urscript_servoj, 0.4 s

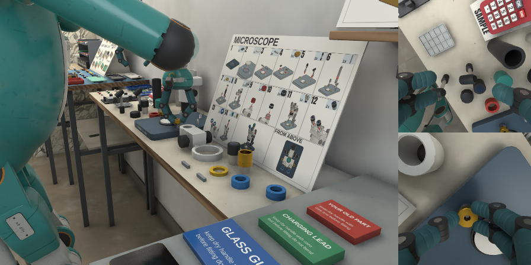R joints 61 31 -58 94 -119 95 107, 428 -68 51, -1 0 -100, -76 65 1, 13, tips 0 -14 145, 12 15 146, -12 16 146. L joints 70 74 -63 108 -91 85 19, 428 295 172, 0 0 -100, 86 -51 0, 57, tips 0 38 136, 12 -37 137, -12 -37 137. Torso joints 487. Base. Camera 34 -898 305, 46 83 -31, 87 -49 0
servoj([1.0565, 0.5363, -1.0089, 1.6373, -2.0685, 1.6640, 1.8736]) # right
rq_move(229) # right
set_thumb([0.000, -0.014, 0.145]) # right
set_index([0.012, 0.015, 0.146]) # right
set_middle([-0.012, 0.016, 0.146]) # right
servoj([1.2203, 1.2992, -1.1026, 1.8932, -1.5884, 1.4877, 0.3305]) # left
rq_move(139) # left
set_thumb([0.000, 0.038, 0.136]) # left
set_index([0.012, -0.037, 0.137]) # left
set_middle([-0.012, -0.037, 0.137]) # left
set_torso([0.487])
set_base([0.000, 0.000, 0.0000])

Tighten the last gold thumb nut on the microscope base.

servoj([0.9625, 0.4793, -0.8781, 1.6579, -2.1814, 1.7675, 2.6260]) # right
rq_move(254) # right
set_thumb([0.000, 0.004, 0.136]) # right
set_index([0.012, 0.000, 0.140]) # right
set_middle([-0.012, -0.001, 0.140]) # right
servoj([1.2219, 1.3016, -1.1012, 1.8968, -1.5881, 1.4884, 0.3325]) # left
rq_move(138) # left
set_thumb([0.000, 0.038, 0.135]) # left
